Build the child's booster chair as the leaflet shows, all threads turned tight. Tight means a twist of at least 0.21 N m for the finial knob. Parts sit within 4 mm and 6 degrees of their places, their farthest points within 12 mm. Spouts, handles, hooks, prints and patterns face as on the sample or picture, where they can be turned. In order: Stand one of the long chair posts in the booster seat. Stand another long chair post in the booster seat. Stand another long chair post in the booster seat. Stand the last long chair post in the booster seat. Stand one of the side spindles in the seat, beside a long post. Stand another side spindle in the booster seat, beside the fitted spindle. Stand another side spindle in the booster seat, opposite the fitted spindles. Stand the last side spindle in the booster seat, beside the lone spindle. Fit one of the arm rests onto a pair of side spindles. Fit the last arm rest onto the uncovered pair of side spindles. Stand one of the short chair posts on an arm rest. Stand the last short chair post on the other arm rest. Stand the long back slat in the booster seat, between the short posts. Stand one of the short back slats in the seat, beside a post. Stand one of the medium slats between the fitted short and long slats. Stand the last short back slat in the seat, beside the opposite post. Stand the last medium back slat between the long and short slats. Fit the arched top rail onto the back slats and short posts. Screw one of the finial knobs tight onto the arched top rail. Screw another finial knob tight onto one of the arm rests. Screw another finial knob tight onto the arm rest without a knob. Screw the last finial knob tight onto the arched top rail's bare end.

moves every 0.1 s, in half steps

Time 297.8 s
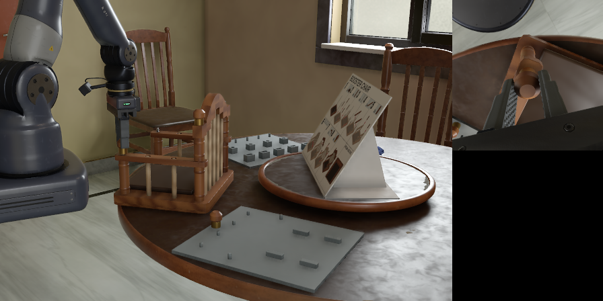C516 R439597597500600499467501594027e417464565

R498498499500610500500
R498498499500612500500
R498498499500612500500
R498498499500610500500
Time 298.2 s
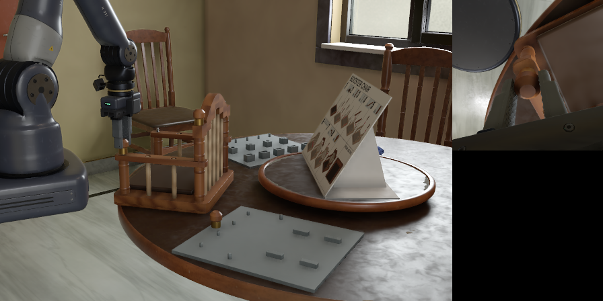C516 R439597597500600499548501588027e417464565

R498498499500612500500
R498498499500612500500
R498498499500612500500
R498498499500610500500
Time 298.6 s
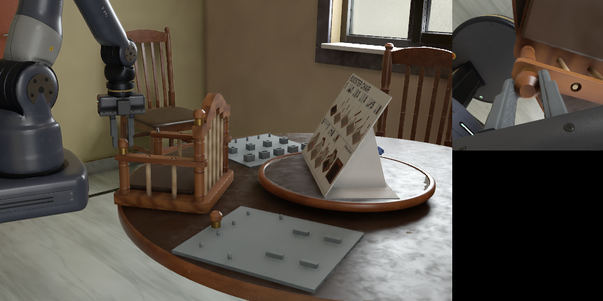C516 R439597598500600499597501523027e417464565

R498498499500612500500
R498498499500604500510
R498498499500564500508
R499498497500524500500
